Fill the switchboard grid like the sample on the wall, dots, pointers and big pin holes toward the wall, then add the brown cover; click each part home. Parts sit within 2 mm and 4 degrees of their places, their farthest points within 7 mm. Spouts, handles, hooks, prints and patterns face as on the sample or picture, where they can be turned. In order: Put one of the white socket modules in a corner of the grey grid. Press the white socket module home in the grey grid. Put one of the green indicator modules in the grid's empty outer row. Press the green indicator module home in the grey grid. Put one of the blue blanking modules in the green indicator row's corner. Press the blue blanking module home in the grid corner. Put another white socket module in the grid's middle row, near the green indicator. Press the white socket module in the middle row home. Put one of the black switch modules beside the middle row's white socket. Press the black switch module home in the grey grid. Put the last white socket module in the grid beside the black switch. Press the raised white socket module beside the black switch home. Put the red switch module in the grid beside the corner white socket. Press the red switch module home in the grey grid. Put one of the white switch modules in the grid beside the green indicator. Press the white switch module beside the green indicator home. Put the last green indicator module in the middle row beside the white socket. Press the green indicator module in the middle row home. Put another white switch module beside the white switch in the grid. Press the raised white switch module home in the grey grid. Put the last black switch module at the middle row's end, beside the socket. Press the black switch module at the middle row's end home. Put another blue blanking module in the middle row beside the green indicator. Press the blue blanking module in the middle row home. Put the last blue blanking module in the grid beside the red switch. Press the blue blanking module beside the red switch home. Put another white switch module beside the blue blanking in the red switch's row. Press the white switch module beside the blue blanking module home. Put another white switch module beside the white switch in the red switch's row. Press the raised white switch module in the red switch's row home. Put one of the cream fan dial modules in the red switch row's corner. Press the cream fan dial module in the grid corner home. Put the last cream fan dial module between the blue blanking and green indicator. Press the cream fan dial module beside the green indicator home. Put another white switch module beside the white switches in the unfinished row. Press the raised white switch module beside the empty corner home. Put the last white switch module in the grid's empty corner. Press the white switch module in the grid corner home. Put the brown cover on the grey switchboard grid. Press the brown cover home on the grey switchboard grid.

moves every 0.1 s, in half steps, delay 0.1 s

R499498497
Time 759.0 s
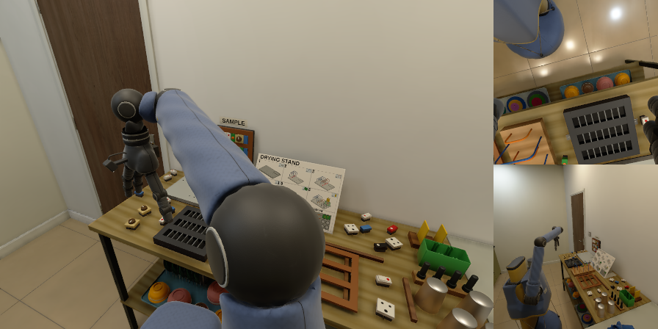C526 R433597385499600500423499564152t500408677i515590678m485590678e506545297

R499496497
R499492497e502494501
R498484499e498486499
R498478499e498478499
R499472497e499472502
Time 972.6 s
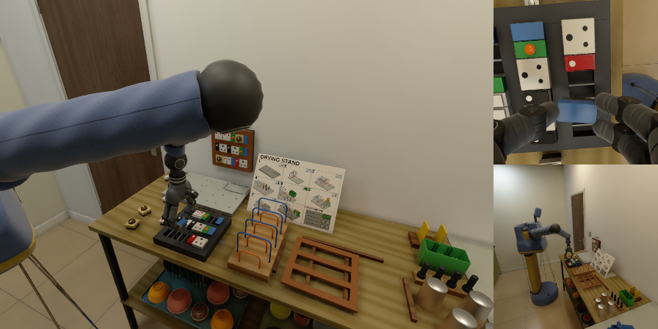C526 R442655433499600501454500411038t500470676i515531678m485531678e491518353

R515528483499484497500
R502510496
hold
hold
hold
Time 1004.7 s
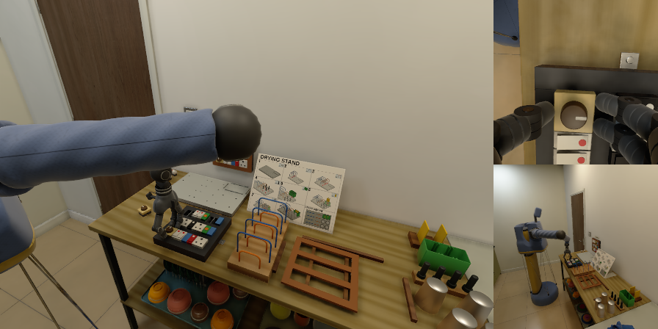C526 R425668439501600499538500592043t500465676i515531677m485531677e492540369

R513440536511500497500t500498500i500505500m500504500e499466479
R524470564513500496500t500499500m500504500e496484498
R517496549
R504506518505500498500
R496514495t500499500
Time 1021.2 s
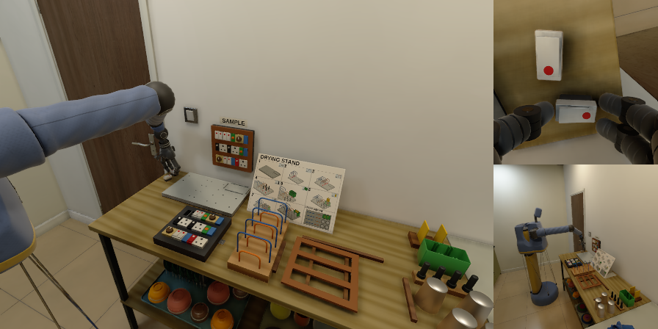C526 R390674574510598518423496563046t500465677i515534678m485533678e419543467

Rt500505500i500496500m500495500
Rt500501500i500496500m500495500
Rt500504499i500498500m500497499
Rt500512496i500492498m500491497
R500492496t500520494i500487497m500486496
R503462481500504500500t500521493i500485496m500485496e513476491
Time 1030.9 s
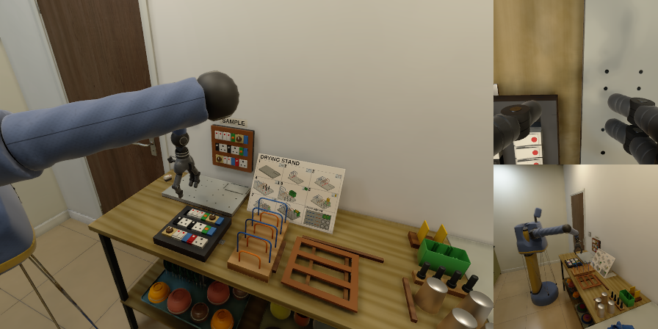C526 R430654496502600506544494590071t500452677i515545678m485545678e478527405

R434494590500508500500e443512594
R431498591499508502500e439514593
R430500592499510502500e436518591
R431502591499510502500e433520587
R432506589498510499500
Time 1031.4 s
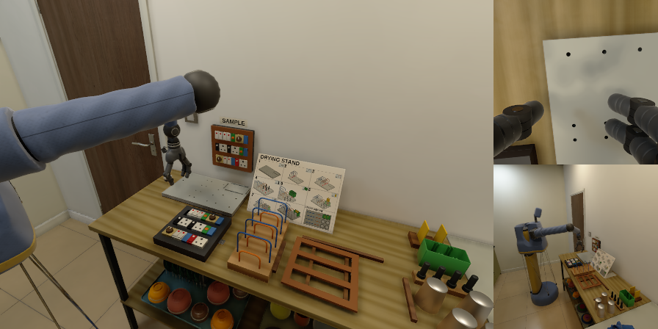C526 R413654520501600504552496586070t500453677i515545678m485545678e463530429

R434504590498510499500
R432508589500508500500e422526579
R432510589500508500500e416526576
R435516588500510500500e410528575
R436522586500510500500
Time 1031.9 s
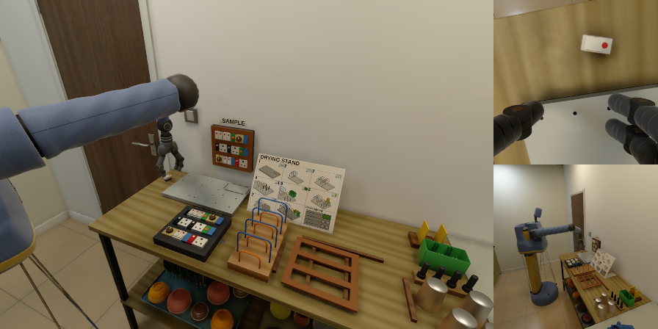C526 R396656543501600501559499581070t500453677i515545678m485545678e442535451

R450536567500508500500
R466546541500506500500
R486534518
R496514503
hold
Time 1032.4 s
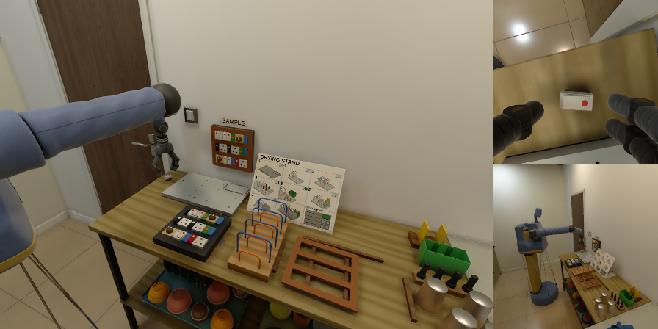C526 R386666558500600499564500577070t500453677i515545678m485545678e425544463

hold
hold
R497498501
R497506501t500505500i500495500m500495500
R497520501500502500500
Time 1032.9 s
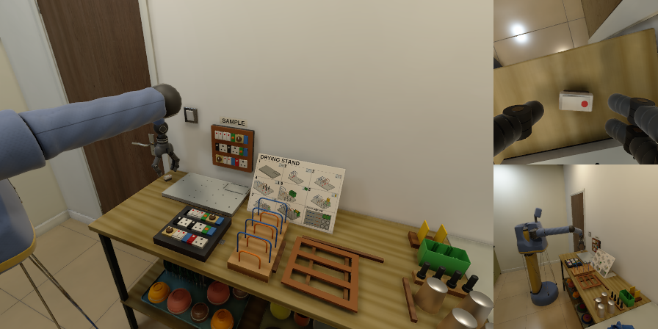C526 R386666558500600500564500577070t500453677i515545678m485545678e426544463

R497530501t500505500i500495500
R498532499t500505500i500495500m500495500
R498524499t500505500i500495500m500495500e492514507
R500514500t500505500i500495500m500495500e493508505
R498504499t500506500i500494500m500495500
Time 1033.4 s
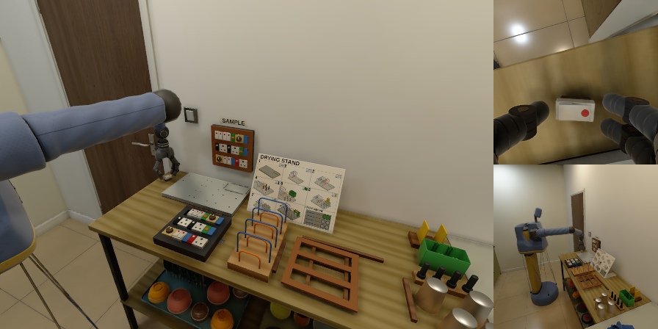C526 R386673559500600500564500576054t500461677i515538678m485538678e425548464

Rt500506500i500494500m500495500
Rt500506500i500494500m500495500
R498498499t500506500i500494500m500495500
Rt500506500i500494500m500495500
Rt500504499i500497499m500498500
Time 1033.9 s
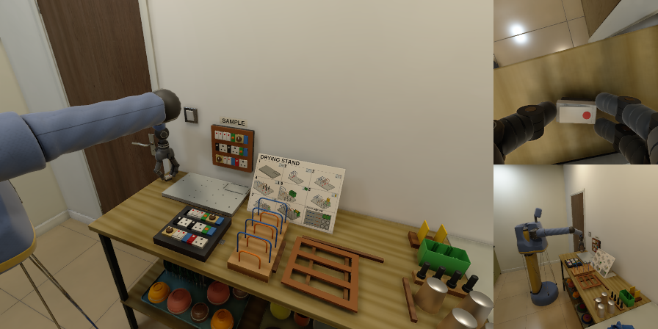C526 R386673558500600500564500576041t500468677i515531679m485532678e425549464

Rt500511496i500491497m500492498
R501484494t500519493i500486495m500487496
R508450484500498500500t500521492i500483495m500484495
R521426463500496500500t500521493i500483495m500484495
R533430436500494500500e563450456
R545448415500492500500e576460444
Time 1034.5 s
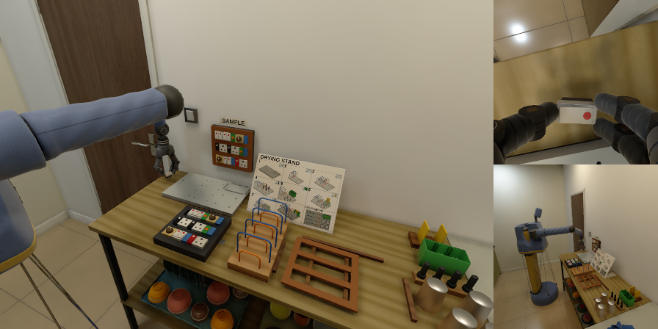C526 R388665555500600501563499577038t500470676i515529678m485531678e430543461

R552464407499490502500e584468433
R554474404497490501500e581474429
R552482403497490501500e574478430
R552482403497490501500
R552486403497490501500
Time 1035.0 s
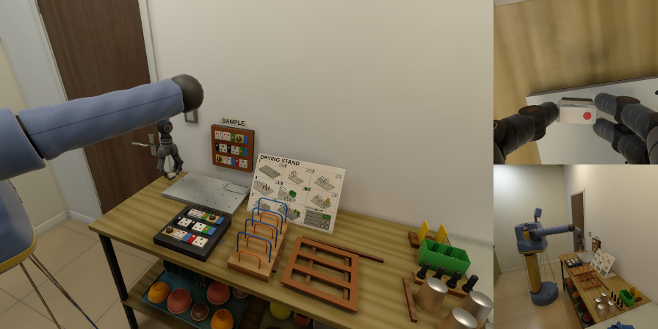C526 R401656532501600501557499582038t500470676i515529678m485531678e451533443

R552488403497490501500e568490420
R552490403497490501500e561486421
R554490404497490501500e558486417
R552492403497492501500e558494413
R553496401498492499500e554494411
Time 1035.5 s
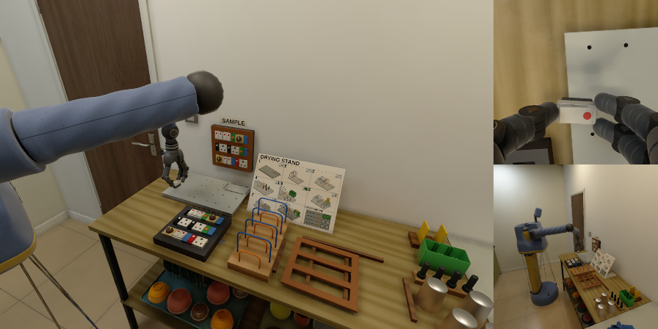C526 R416653507500600501549499587038t500470676i515529678m485531678e469529421

R554496404498490499500e551494409
R554500404498490499500e548498406
R552504403497490501500e545500404
R546514414497490501500e536506417
R532528438498492499500
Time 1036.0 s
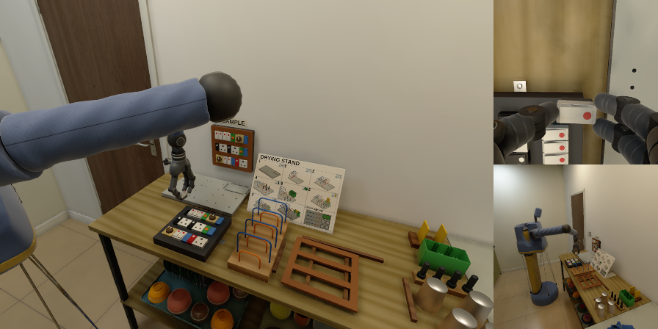C526 R430654481500600501541499591038t500470676i515529678m485531678e482527396

R518534464498494499500
R505520487
R499504497500500500500
hold
hold
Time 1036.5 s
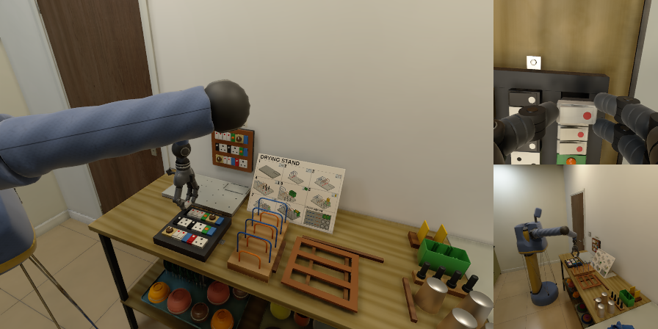C526 R435660472500600500537500593038t500470676i515529678m485531678e486530388

hold
R498508499
R496520498498500499500
R496524498
R496520500
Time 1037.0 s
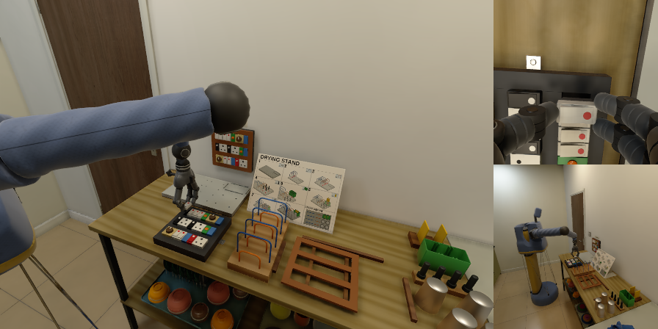C526 R435662472500600500538500593038t500470676i515529678m485531678e486532388

R496516498
R496516498
R498520499
R498524499e500516504
R498518499e502510501
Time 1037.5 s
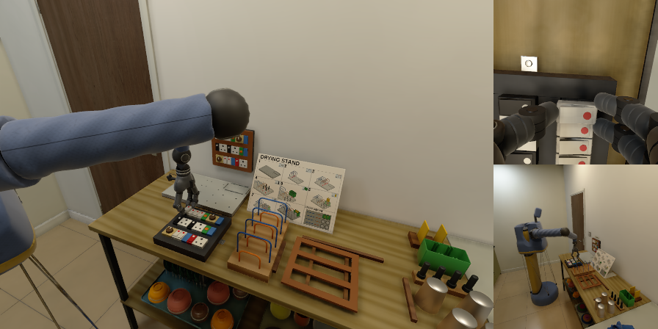C526 R435667472500600499537500593038t500470676i515529678m485531678e486536389

hold
hold
hold
R497502501t500515495i500488497m500488497
R497498501t500505499i500496499m500496499
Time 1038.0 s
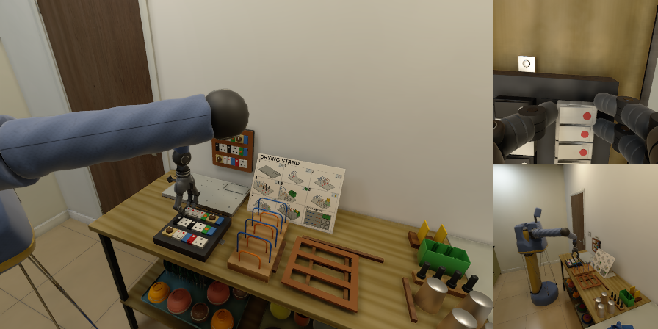C526 R435668472500600500537500593038t500470676i515529678m485530677e486536390

R497496501t500499500i500501500m500501500
R496490498t500498500i500502500m500502500
R497466501503500499500t500497500i500503500m500503500
R501442507508500497500t500497500i500504500m500504500
R514446539511500497500t500496500i500505500e498470490
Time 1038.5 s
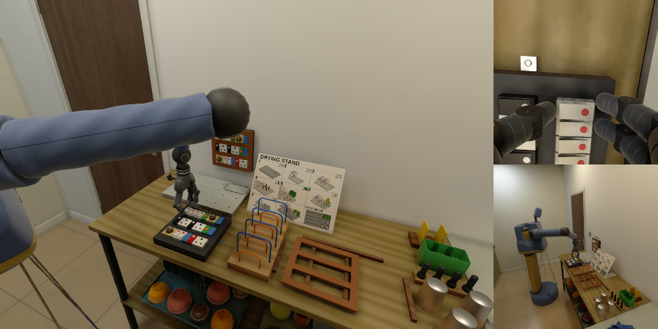C526 R436664472501600501537499593043t500466676i515532678m485533677e486535389

R525472566512500495500m500503501
R519496555509500496500t500497500
R504508518
R496516494t500499500
R496520491
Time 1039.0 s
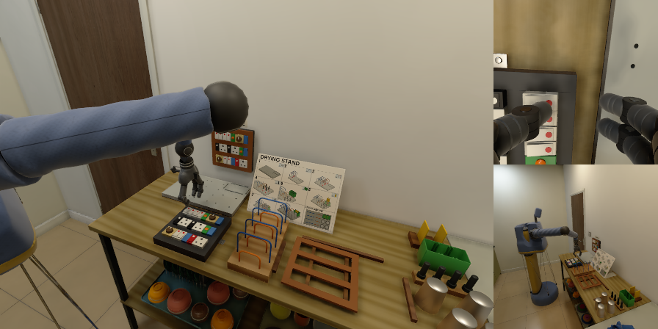C526 R439661482503600508537492592052t500462677i515536678m485537678e485531389

R493528492
R493534492
R494524495
R496520498
R497518501t500495502
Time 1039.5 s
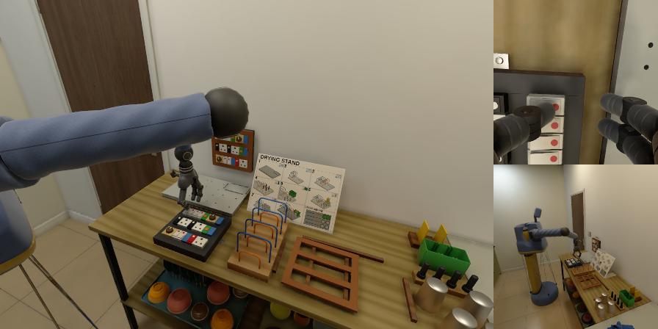C526 R439665480503600507537493593048t500466675i515536678m485537678e486535390

Rt500494503
R498512499t500493503
R500486496503502499500t500493504e505492485
R507460490499502502500t500492504e503474481
R523456485494500504500t500495502
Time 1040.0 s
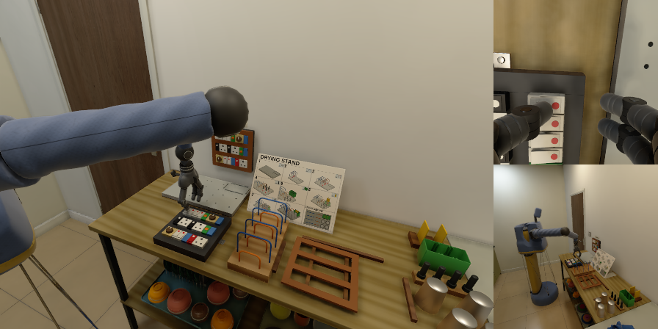C526 R439663480502600505538494592053t500461677i515536678m485537678e486534390

R538472479489500503500t500501499
R528486485t500504498
R509494496497500501500
R497498501
hold
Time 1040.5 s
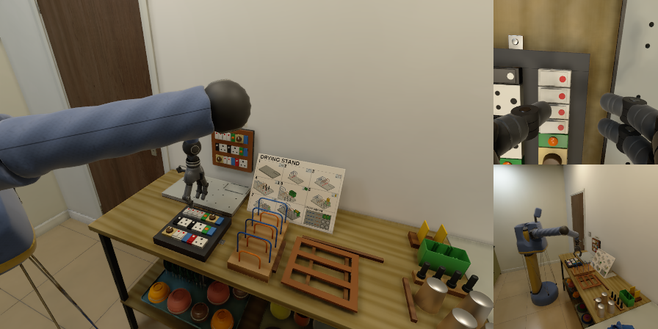C526 R445659476500600500538500593052t500462677i515536678m485537678e486530386

Ri500501500
Rt500492502i500508502m500508502
Rt500476505i500523504m500524504
Rt500456503i500543503m500543503
Rt500458499i500544498m500544498
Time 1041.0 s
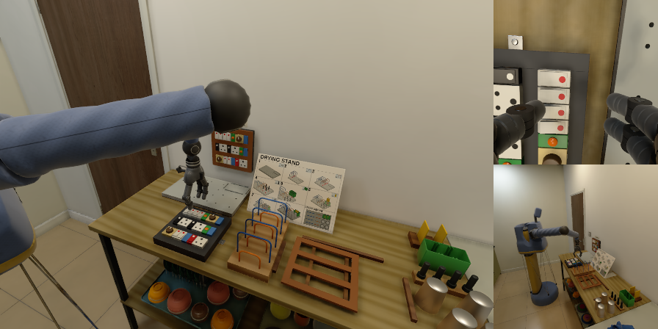C526 R445659476500600500538500593079t500448680i515550681m485550682e486530386

Rt500470496i500529497m500528497
Rt500485496i500517496m500516496
Rt500492498
Rt500495498
R499492497t500503499i500497499m500498499
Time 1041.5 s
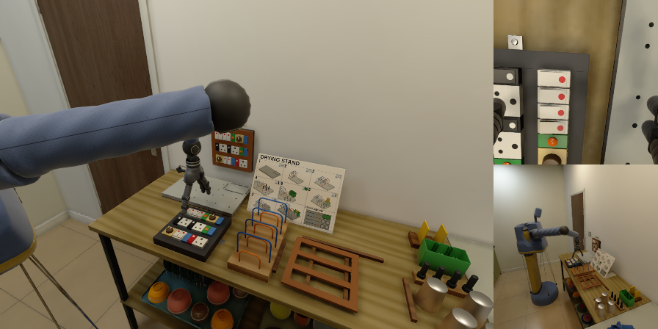C526 R445659476500600500538500593152t500409677i515590678m485589679e486530386

R506462492t500512500i500488500m500489500
R520430483t500512500e506464462
R543424464t500511499i500489499m500490499e509456437
R566438446t500508499i500489499m500490499e515468418
R580456435t500506500i500489500m500490500e518486408
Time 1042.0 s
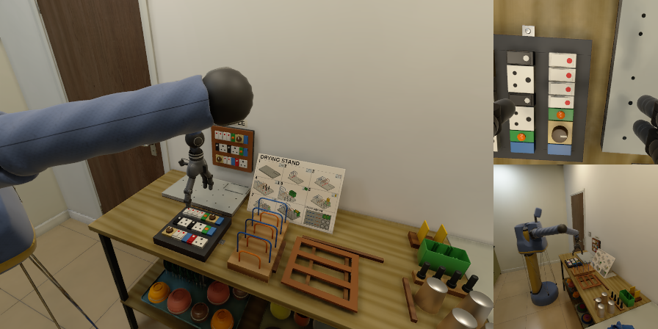C526 R452647471500600501538499593132t500422677i515576678m485577679e487523379

R584468433t500505500i500488500m500489500e516492407
R586476434t500506500i500487500m500488500e512498414
R586478434498502499500t500507500i500488500m500489500e511500413
R585478435t500508500i500488500m500489500e508500414
R584482433t500508500i500488500m500488500e505504420
